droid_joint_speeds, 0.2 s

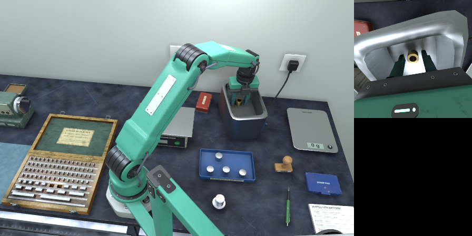R joints -5 44 78 59 -52, 560 46 973, 0 0 -100, 83 -56 0, 43. Camera -142 -418 1805, 40 51 -76, 78 -62 0

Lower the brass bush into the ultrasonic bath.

[0.00, -0.04, -0.02, 0.06, 0.00, 0.60]
